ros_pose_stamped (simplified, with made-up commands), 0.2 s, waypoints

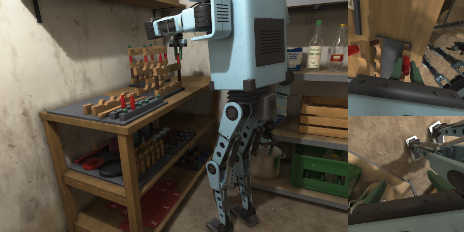R -28 -262 432, 5 13 -99, 31 94 14, 110. L 477 22 1060, 1 0 -100, -91 -41 -1, 21. Base. Camera -734 999 1172, 76 -57 -32, -61 -79 -4
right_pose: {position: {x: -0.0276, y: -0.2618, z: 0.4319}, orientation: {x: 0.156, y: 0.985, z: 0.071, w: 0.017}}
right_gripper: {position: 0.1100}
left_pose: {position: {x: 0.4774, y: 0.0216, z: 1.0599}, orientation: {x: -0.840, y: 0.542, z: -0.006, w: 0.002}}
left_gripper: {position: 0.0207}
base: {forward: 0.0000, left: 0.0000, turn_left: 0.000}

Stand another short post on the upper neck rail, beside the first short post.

right_pose: {position: {x: -0.0263, y: -0.2617, z: 0.4319}, orientation: {x: 0.156, y: 0.985, z: 0.071, w: 0.017}}
left_pose: {position: {x: 0.4773, y: 0.0216, z: 1.0539}, orientation: {x: -0.840, y: 0.542, z: -0.007, w: 0.002}}
left_gripper: {position: 0.0407}
base: {forward: 0.0001, left: 0.0000, turn_left: 0.000}
